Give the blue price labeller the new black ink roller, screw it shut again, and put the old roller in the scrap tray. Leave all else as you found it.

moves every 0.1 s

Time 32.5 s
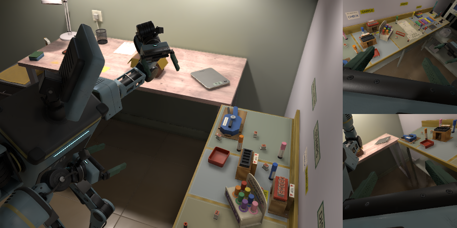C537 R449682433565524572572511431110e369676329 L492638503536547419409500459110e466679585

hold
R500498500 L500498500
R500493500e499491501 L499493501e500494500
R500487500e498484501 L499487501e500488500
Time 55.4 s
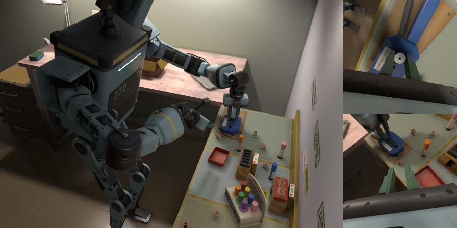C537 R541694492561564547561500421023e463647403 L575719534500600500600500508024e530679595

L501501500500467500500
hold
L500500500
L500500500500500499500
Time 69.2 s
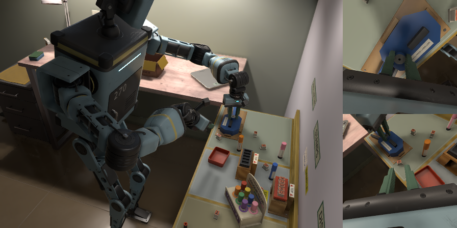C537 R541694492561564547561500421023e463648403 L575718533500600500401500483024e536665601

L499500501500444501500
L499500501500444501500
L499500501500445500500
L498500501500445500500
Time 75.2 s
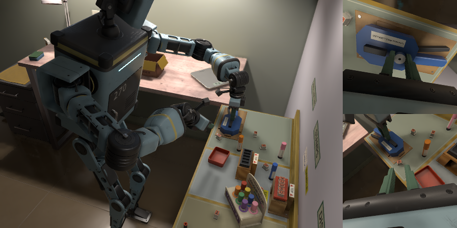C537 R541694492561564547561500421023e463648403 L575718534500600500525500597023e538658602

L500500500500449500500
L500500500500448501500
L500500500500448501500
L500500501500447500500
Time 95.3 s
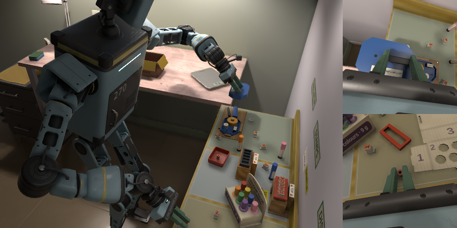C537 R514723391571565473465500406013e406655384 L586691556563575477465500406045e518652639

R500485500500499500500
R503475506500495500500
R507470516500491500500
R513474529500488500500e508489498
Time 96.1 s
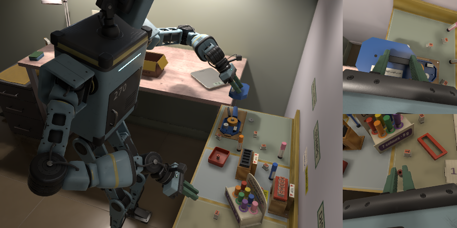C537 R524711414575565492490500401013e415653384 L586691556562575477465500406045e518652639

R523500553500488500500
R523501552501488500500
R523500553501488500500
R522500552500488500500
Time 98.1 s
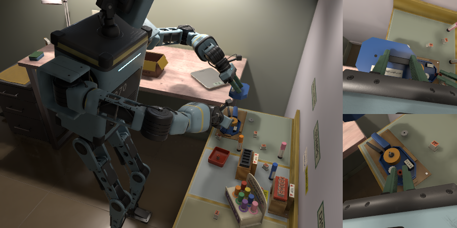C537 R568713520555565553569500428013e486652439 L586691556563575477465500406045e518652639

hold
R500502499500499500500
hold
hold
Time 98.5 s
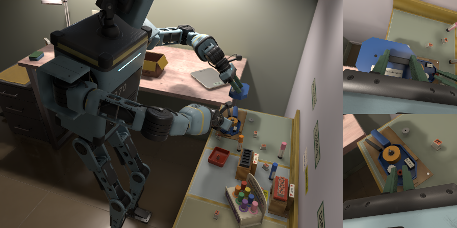C537 R568716521553565554571500430013e486653440 L586691556563574477465500406045e518652639

hold
R499501500
R499502501
R499504501
R499506500
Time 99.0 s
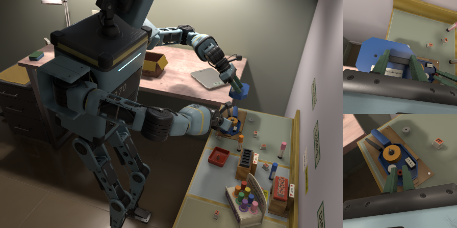C537 R568717521553565554571500430013e486653440 L586691556563575477465500406045e518652639

R500506500
R500506500
R500505500
R500506500
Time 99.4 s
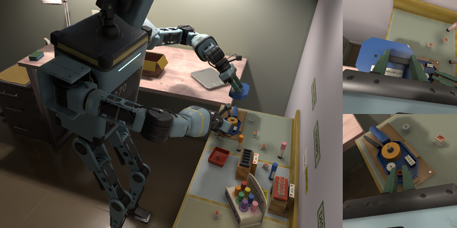C537 R567720521553565554571500430013e486655441 L586691556563575477465500406045e518652639

R500506500
R500506500
R500505500
hold
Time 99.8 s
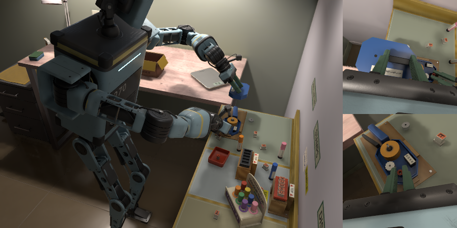C537 R568721521554564555571500430013e486656441 L585691556563574477465500406045e518652639

hold
hold
hold
R501500500500500500500
hold
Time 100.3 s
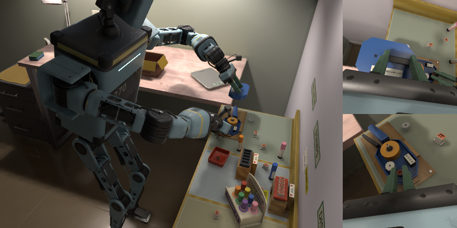C537 R568721521554564555571500430013e486656441 L585691556562575477465500406045e518652639

hold
hold
R500500500500500500510
hold
hold
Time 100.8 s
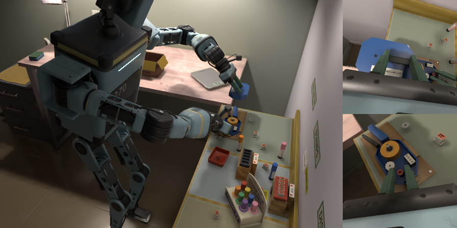C537 R568721521554564555571500430023e486656441 L586691556563574477465500406045e518652639

hold
hold
R500496500
R499490500500500501500
R498480499499501501500 L498500494
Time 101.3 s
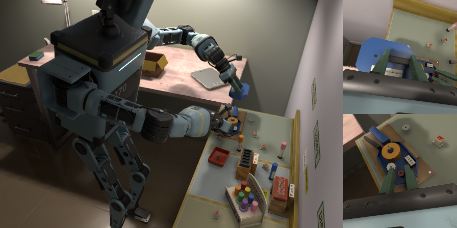C537 R567718521553565554571500430023e486655440 L586691556563574477465500406045e518652639

R496471496500503500500 L494500485
R487469486500504500500 L489500473
R474473475500504500500 L486500462
R467477468500504500500 L484500456
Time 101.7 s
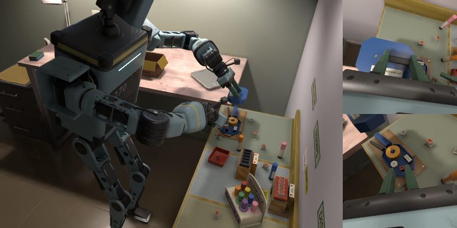C537 R560706513557565551567500426023e483648429 L581691543562575477465500406045e523657632

R466478466500505500500 L483500454
R467478468500504501500 L483501454e519515461
R468480470500504501500 L483503454e517513459
R473484474500503500500 L487516465e509515469
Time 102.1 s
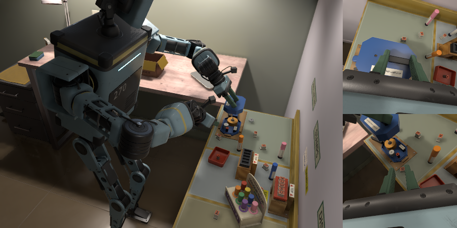C537 R546697499560565547561500421023e472645412 L573692523563574477465500406045e531664615

R480489480500502500500 L492535480500501500500
R489494490 L496542493
R497497498500501501500 L499536499
R500500500 L500529501
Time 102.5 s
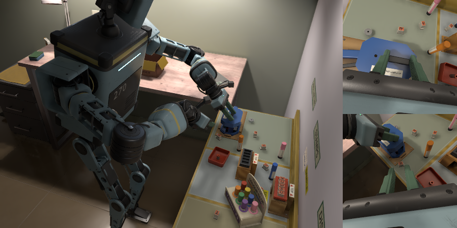C537 R543694495561565546560500420023e466643406 L572708520563574476464500407045e529671610

L501521500
L500512500
hold
hold
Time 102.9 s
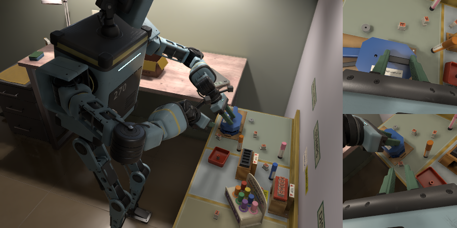C537 R543694495561565546560500420023e467643406 L572712520563574476464500407045e528674611

hold
L500500500
L500502500
L500504500
L500505501
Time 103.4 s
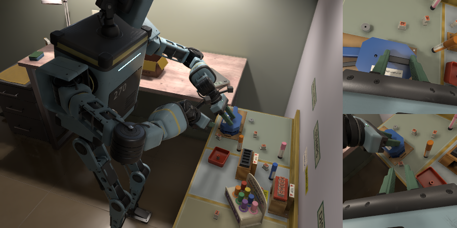C537 R543695495561565546560500420023e467643406 L572713520563574476464500407045e528674611

L501505501
L501505501
L500505501
L500505501
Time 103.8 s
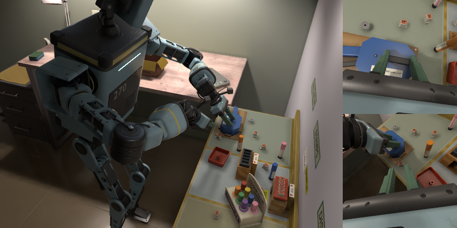C537 R543695495561565546560500420023e467643406 L572716521563574476464500407045e527675611

L500505501
L500505500
L500505500
hold
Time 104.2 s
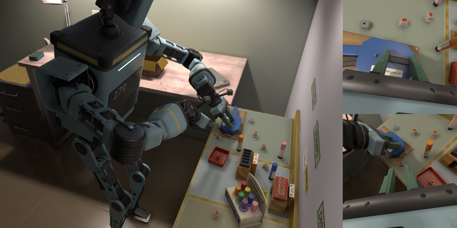C537 R543694495561565546560500420023e467643406 L572717521563574476464500407045e527676611

hold
L500502501500499500515
hold
hold
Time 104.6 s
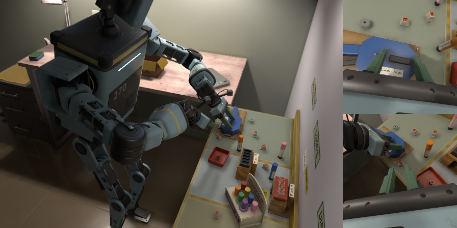C537 R543695495561565546560500420023e467644406 L572718521563574477465500406060e527676611

hold
L500495499
L500488499
L500481500500498503500e507490498
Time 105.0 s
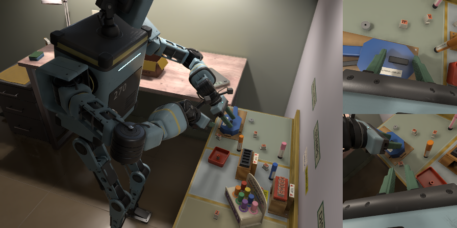C537 R543695495561565546560500420023e467643406 L572715521563574477465500406060e527675611

L501478502500494507500e510488494
L506481505500491510476
L514488509500489513500
L522495514500488514500
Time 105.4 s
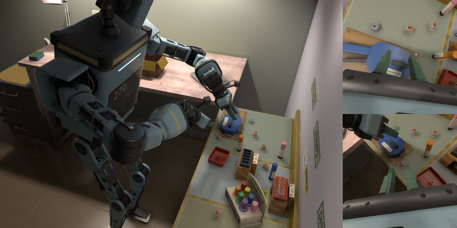C537 R542694495561565546560500420023e467644406 L576708524552584485479495402036e531671608

L527500517500487514500
L528503518501487514500
L529503518501487514500
L529502517500487513500
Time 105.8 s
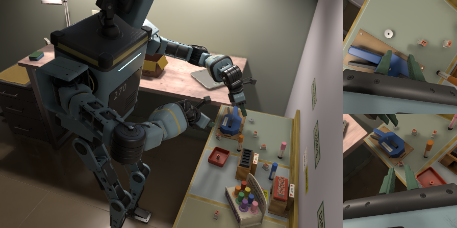C537 R543695495561565546560500420023e467644406 L587709530537592493497494400036e534668604

L529503517500488513500
L527505517500488514500
L523509515500487514500
L517514511500487513500
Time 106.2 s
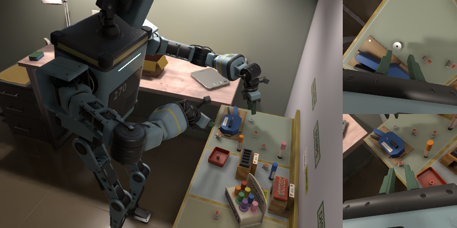C537 R543695495561565546560500420023e467644406 L599712538515599499519496402036e537665596

L510520507500488512500
L504522505501490511500
L501519503501492508500
L500512501500495505500
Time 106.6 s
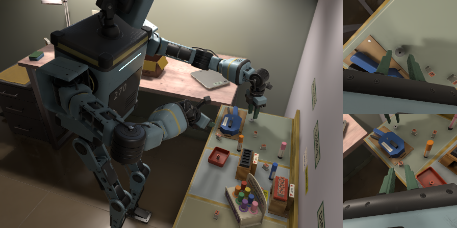C537 R543695495561565546560500420023e467644406 L600720539501600500532500405036e538665587

L499506500
hold
hold
hold
L500507500
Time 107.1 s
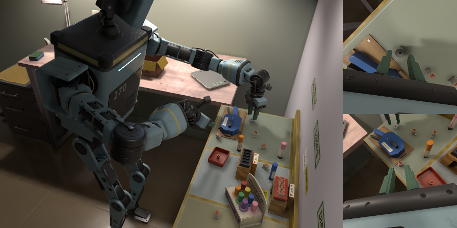C537 R543695495561565546560500420023e467644406 L600721539500600500533500406036e538665586

L499514499
L499517499
L500513499
L500508500
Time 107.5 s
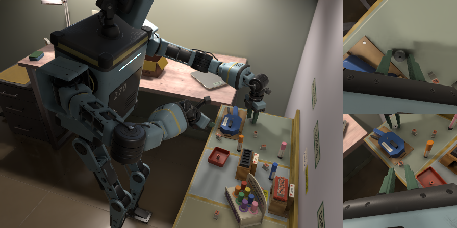C537 R543695495561565546560500420023e467644406 L600726539500600500533500406036e537667585

L500503500
hold
hold
L500500500500500500478
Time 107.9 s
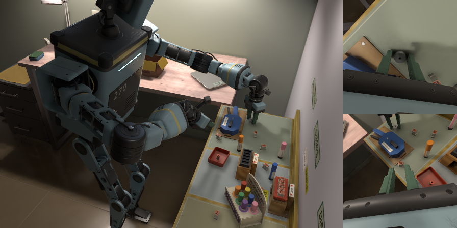C537 R543695495561565546560500420023e467644406 L600728539500600500533500406035e537668585

hold
hold
hold
L500495500
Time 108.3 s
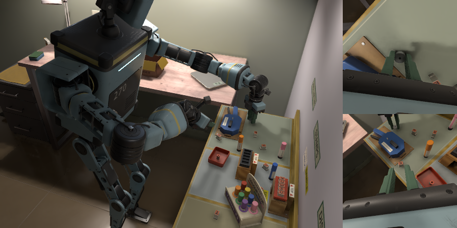C537 R543695495561565546560500420023e467644406 L600727539500600500533500406024e537668585

L500486500500501500500
L498474499500504500500
L493464499500507500500
L481466496500509500500
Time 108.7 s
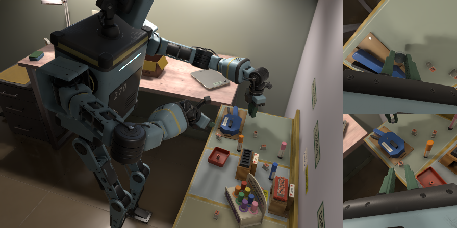C537 R543694495561565546560500420023e467644406 L598715538501600500526500403024e538664588

L465480493500509501500
L454493491500509501500
L452499491500508501500
L460503493500506501500
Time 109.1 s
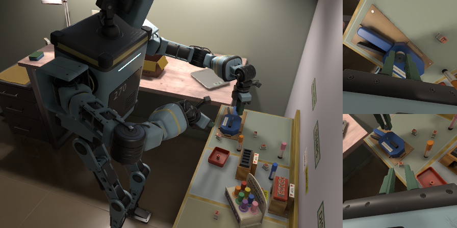C537 R542695495561565546560500420023e467644406 L579712535500600500514500401024e536667598

L475509495500505501500
L488510497500503501500
L496506499
hold
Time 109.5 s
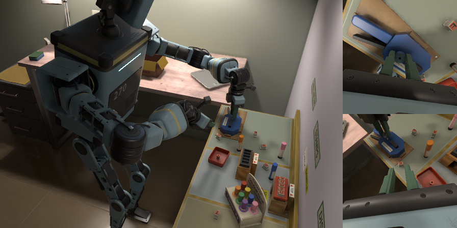C537 R543695495561565546560500420023e467644406 L575715534500600500510500401024e534669600

hold
L500503499
L500505499500498500500
L500505499500482500500
L500503500500464500500
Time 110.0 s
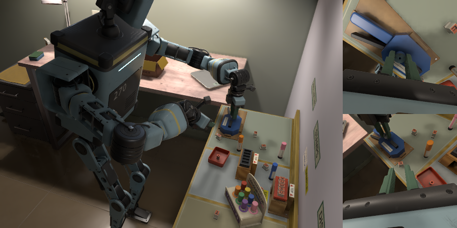C537 R543695495561565546560500420023e467644406 L575716534500600500521500402024e534670599

L500502500500457500500
L500501500500455500500
L500502500500455500500
L500502500500455500500
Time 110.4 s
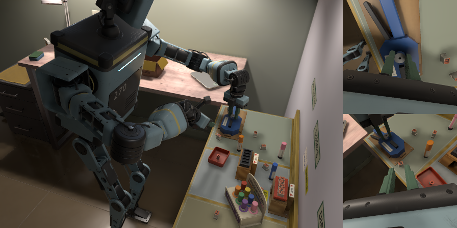C537 R543695495561565546560500420023e467644406 L575717534500600500576500435024e532674598

L500502500500455500500
L500502500500455500500
L500502500500455500500
L500502500500461500500
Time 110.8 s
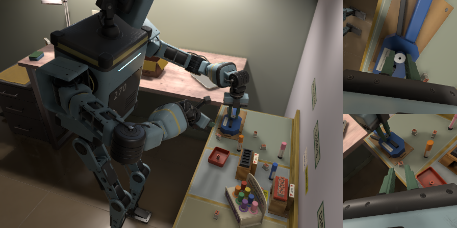C537 R543695495561565546560500420023e467644406 L575718534499600500600501496025e531678596

L501501500500495500500
L501501500500532500500
L500501500500552500500
L500501500500556500500
